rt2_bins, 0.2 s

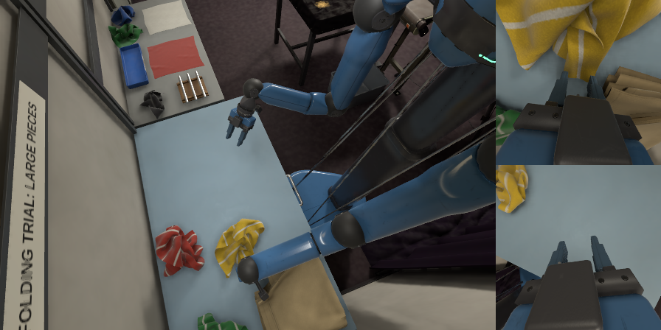R 471 -271 984, 49 29 -82, 56 -83 4, 47. L 582 219 822, 0 0 -100, -100 0 0, 39. Base. Camera 556 224 1826, -10 -39 -91, -94 34 -4

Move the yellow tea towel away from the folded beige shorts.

0 128 128 128 128 128 128 127 128 128 127 128 129 129 173 128 128 128
